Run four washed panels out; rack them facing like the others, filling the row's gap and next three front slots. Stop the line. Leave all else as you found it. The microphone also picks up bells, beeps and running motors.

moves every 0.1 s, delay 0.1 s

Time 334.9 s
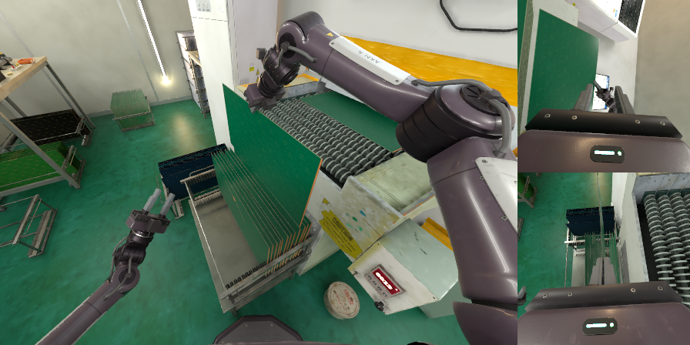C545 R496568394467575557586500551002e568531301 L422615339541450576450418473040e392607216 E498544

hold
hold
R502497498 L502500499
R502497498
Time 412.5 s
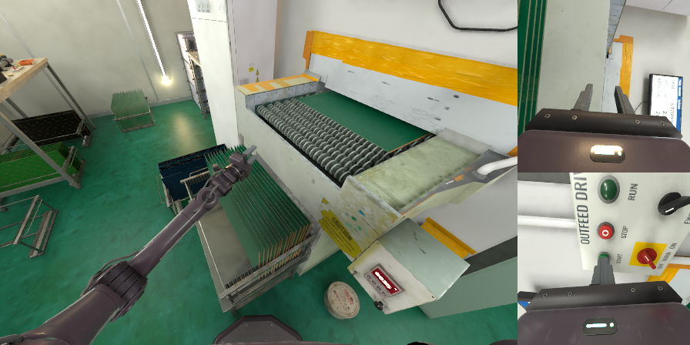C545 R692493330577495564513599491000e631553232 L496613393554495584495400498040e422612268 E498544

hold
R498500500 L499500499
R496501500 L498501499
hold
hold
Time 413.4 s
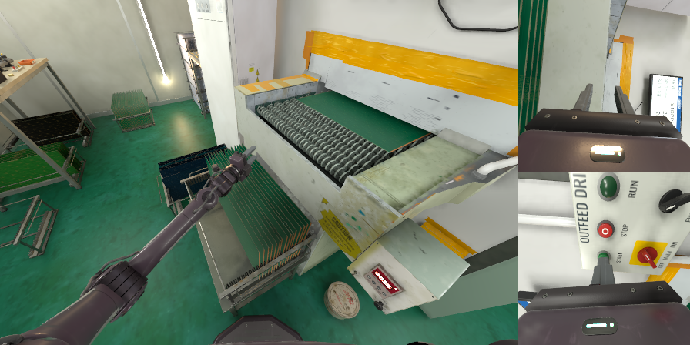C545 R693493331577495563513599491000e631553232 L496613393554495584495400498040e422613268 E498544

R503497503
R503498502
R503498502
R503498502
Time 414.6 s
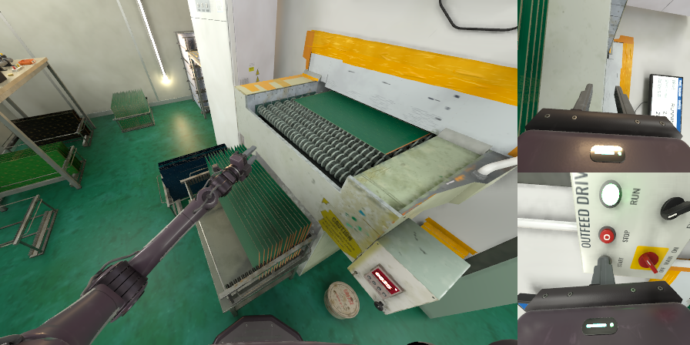C545 R695492327577495563513599491000e631552232 L496614393554495584495400498040e422612268 E498544

R516498472e500509494
R510499485
R502499495
hold
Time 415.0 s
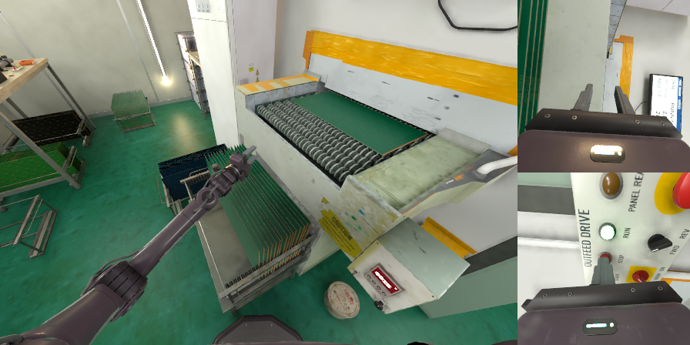C545 R700492318577495564513599491000e630556228 L496613394554495584495400498040e421613268 E498544

hold
hold
hold
R500499498 L499499499
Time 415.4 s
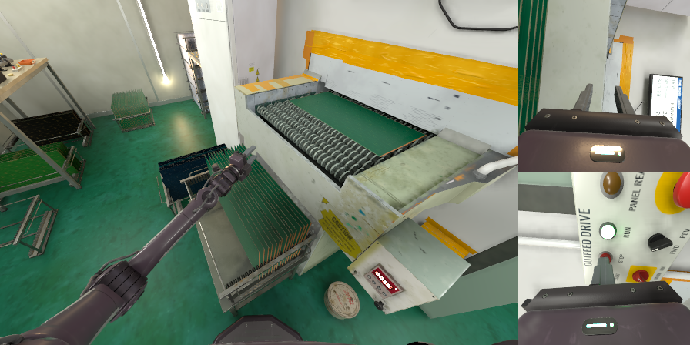C545 R700492318577495564513599491000e631556228 L496613394554495584495400498040e422612268 E498544

hold
hold
hold
hold
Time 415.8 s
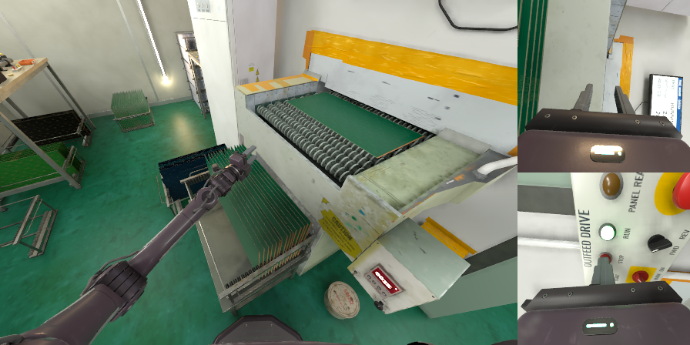C545 R700492318577495564513599491000e631556228 L496613394554495584495400498040e421612268 E498544

hold
hold
hold
hold
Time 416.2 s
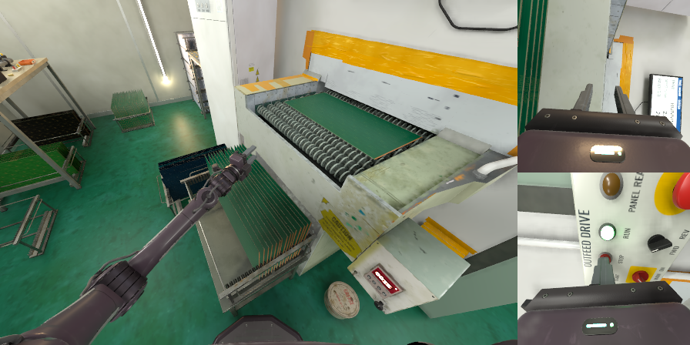C545 R700492318577495564513599491000e631556228 L496613394554495584495400498040e421612268 E498544

hold
hold
hold
hold
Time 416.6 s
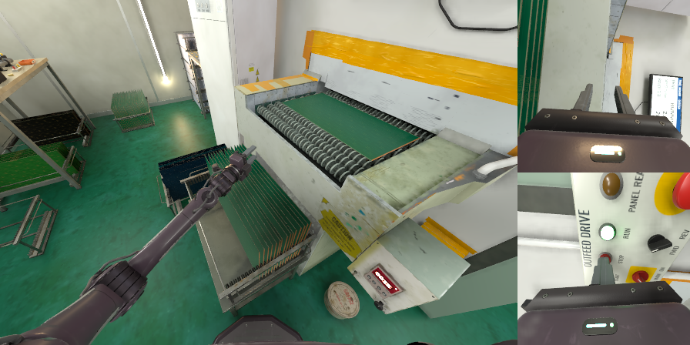C545 R700492318577495564513599491000e631556228 L496613394554495584495400498040e421612268 E498544

hold
hold
hold
hold
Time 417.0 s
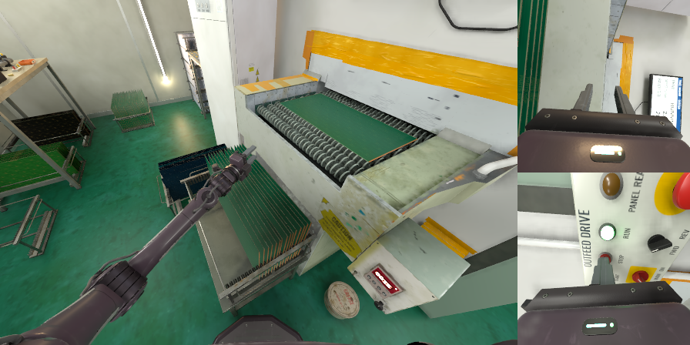C545 R700492318577495564513599491000e631556228 L496613394554495584495400498040e421612268 E498544

hold
hold
hold
hold
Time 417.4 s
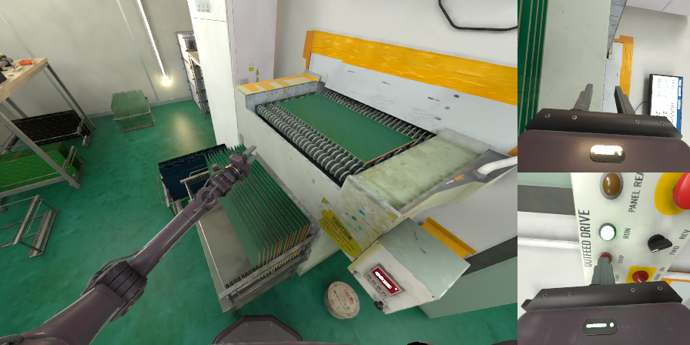C545 R700492318577495564513599491000e631556228 L496613394554495584495400498040e421612268 E498544

hold
hold
hold
hold
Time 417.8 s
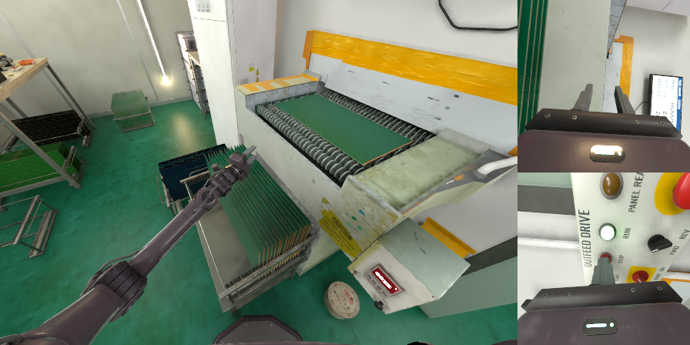C545 R700492318577495564513599491000e631556228 L496613394554495584495400498040e421612268 E498544

hold
hold
hold
hold
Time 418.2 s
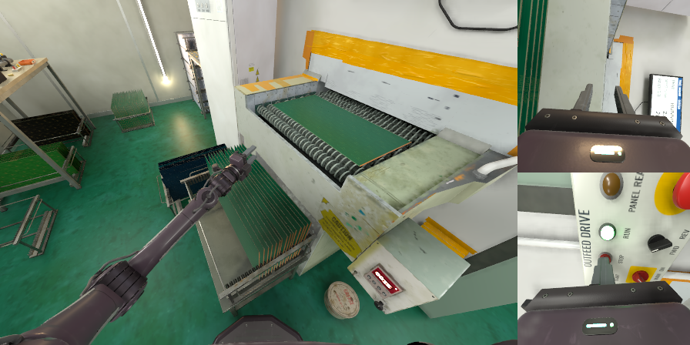C545 R700492318577495564513599491000e631556228 L496613394554495584495400498040e421612268 E498544

hold
hold
hold
hold
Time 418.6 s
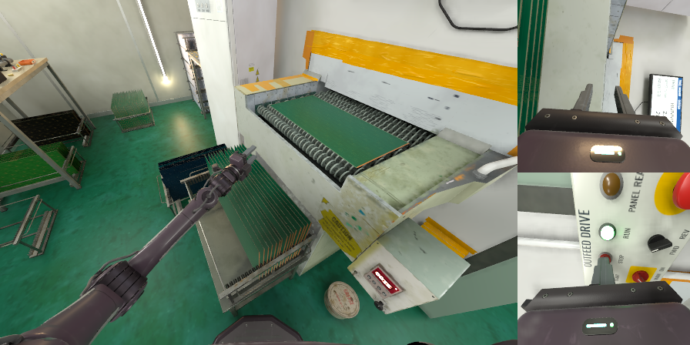C545 R700492318577495564513599491000e631556228 L496613394554495584495400498040e421612268 E498544

hold
hold
hold
hold
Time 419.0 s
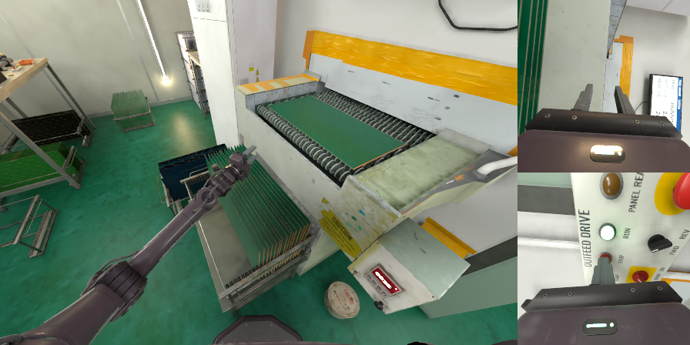C545 R700492318577495564513599491000e631556228 L496613394554495584495400498040e421612268 E498544

hold
hold
hold
hold
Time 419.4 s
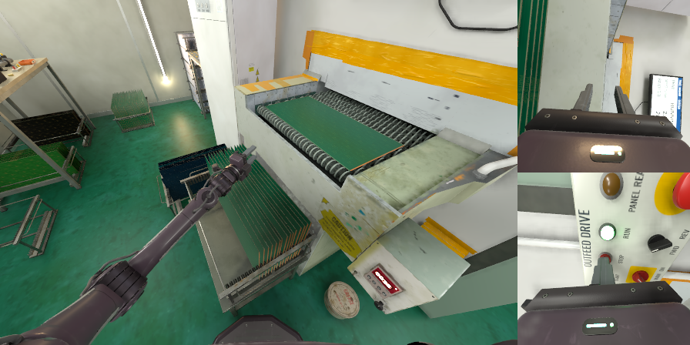C545 R700492318577495564513599491000e631556228 L496613394554495584495400498040e421612268 E498544

hold
hold
hold
hold
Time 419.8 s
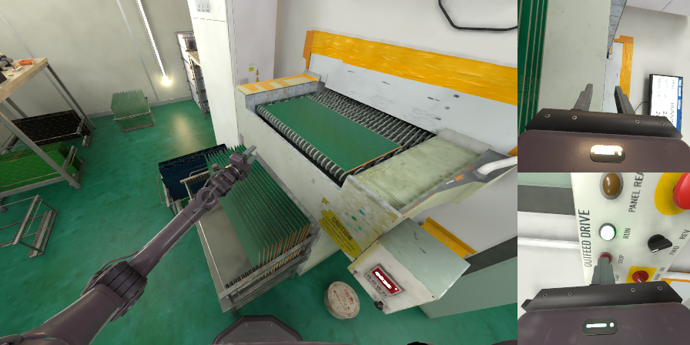C545 R700492318577495564513599491000e631556228 L496613394554495584495400498040e421612268 E498544

hold
hold
hold
hold
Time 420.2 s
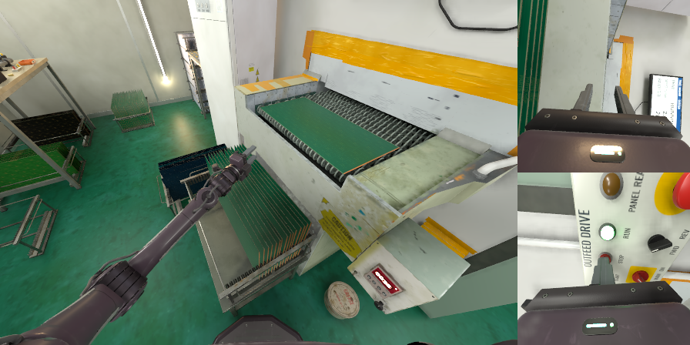C545 R700492318577495564513599491000e631556228 L496613394554495584495400498040e421612268 E498544

hold
hold
hold
hold
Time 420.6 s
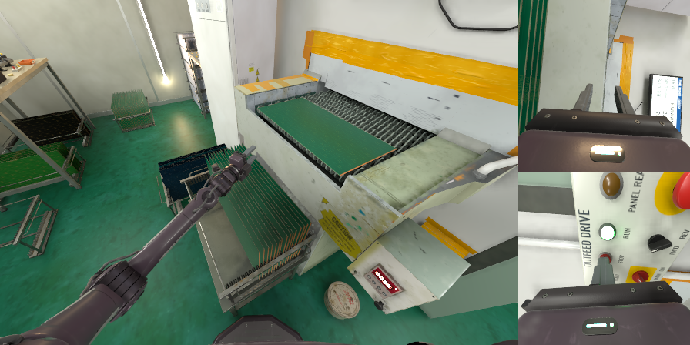C545 R700492318577495564513599491000e631556228 L496613394554495584495400498040e421612268 E498544

hold
hold
hold
hold
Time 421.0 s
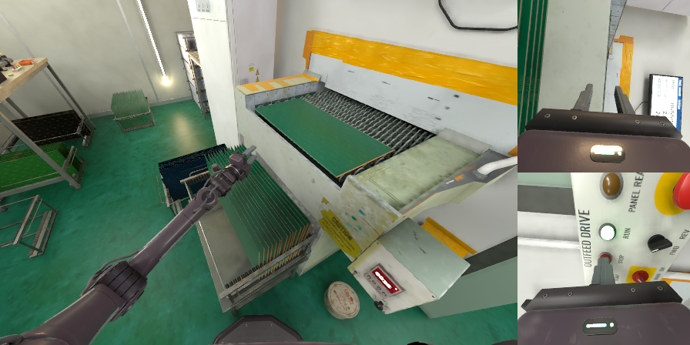C545 R700492318577495564513599491000e631556228 L496613394554495584495400498040e421612268 E498544

hold
hold
hold
hold
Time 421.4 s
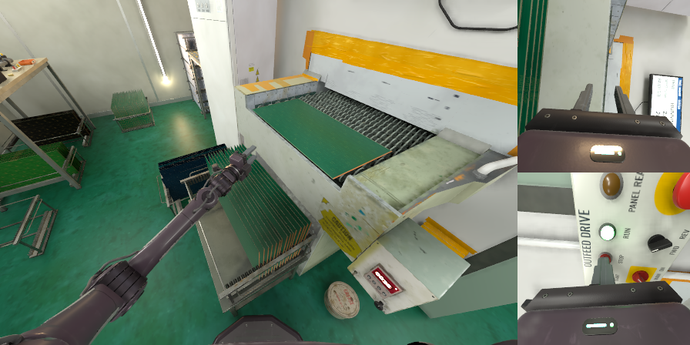C545 R700492318577495564513599491000e631556228 L496613394554495584495400498040e421612268 E498544

hold
hold
hold
hold
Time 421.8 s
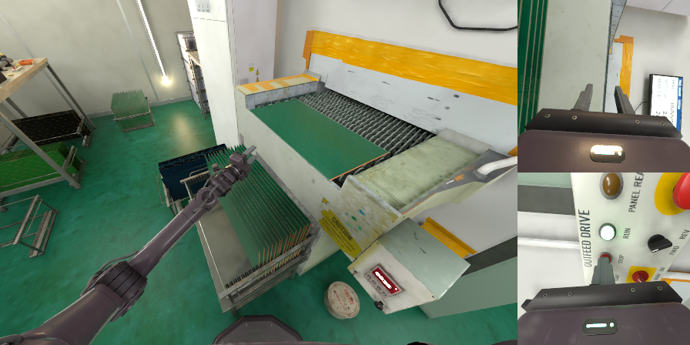C545 R700492318577495564513599491000e631556228 L496613394554495584495400498040e421612268 E498544

hold
hold
hold
hold
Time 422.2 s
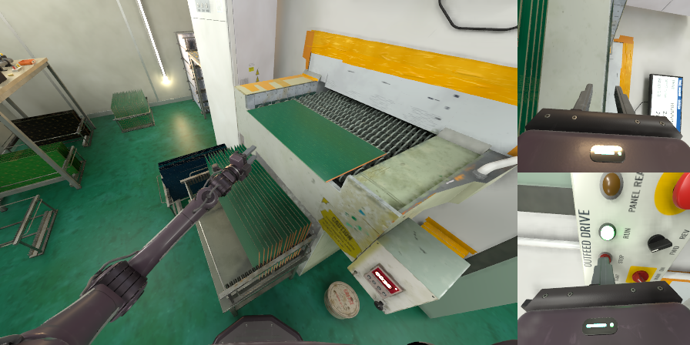C545 R700492318577495564513599491000e631556228 L496613394554495584495400498040e421612268 E498544

hold
hold
hold
hold
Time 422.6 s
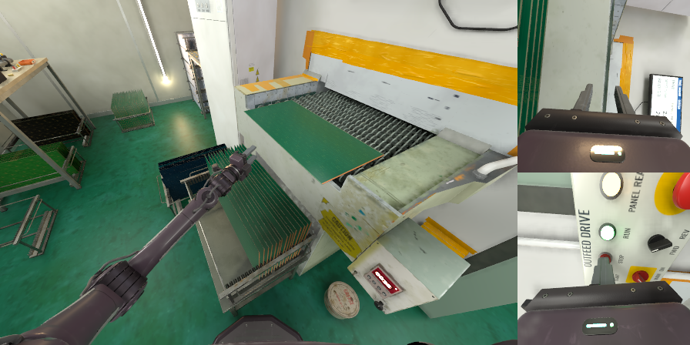C545 R700492318577495564513599491000e631556228 L496613394554495584495400498040e421612268 E498544

hold
hold
hold
hold
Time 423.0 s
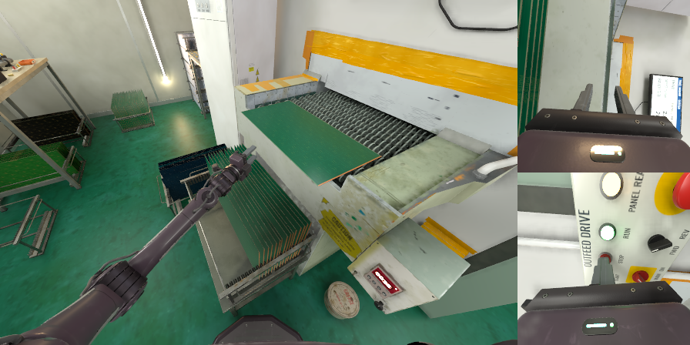C545 R700492318577495564513599491000e631556228 L496613394554495584495400498040e421612268 E498544

hold
hold
hold
hold
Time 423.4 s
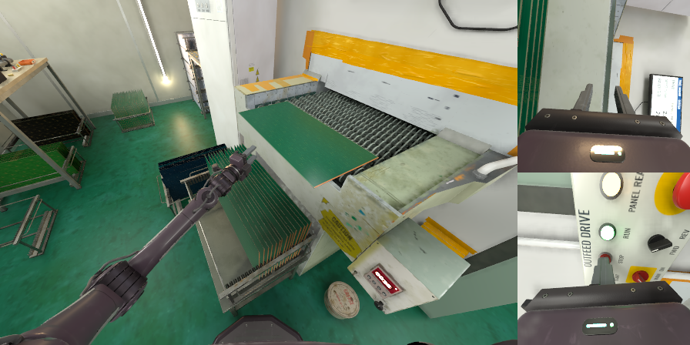C545 R700492318577495564513599491000e631556228 L496613394554495584495400498040e421612268 E498544

R501498500500501500500
R503498502
R503498503
R503498503501500499500
